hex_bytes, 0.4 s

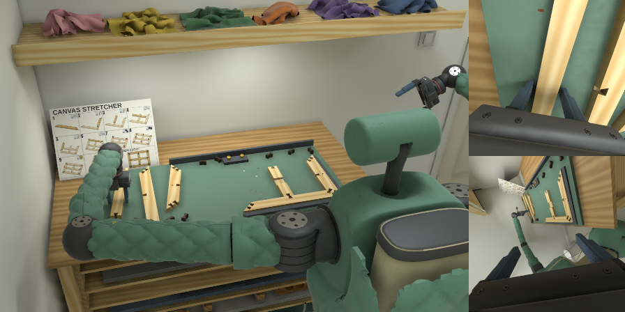R 650 807 1591, -84 50 -19, 51 86 3, 110. L -440 1123 1411, 0 100 0, 100 0 10, 54. Base. Camera 1168, 0 55 84, 100 0 0

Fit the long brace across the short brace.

8008008008008008000007FD8037FF800800800BF0800800800
